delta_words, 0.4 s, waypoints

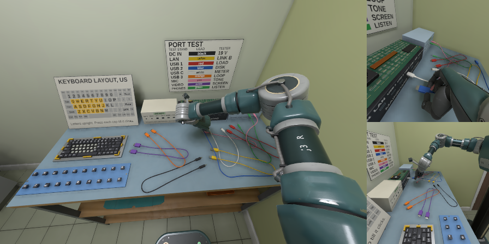R 97 511 485, -3 92 40, 100 0 8, 4, tips 17 33 107, 19 59 109, 6 45 62, -10 43 55, -22 42 51. Base. Head -4 45. Camera 569, 0 71 70, 100 0 0

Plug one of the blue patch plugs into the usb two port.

R down 8 away 12 tipaway 0 close 4t502513494i502487492m500500500r500500500l501499501 B500500500
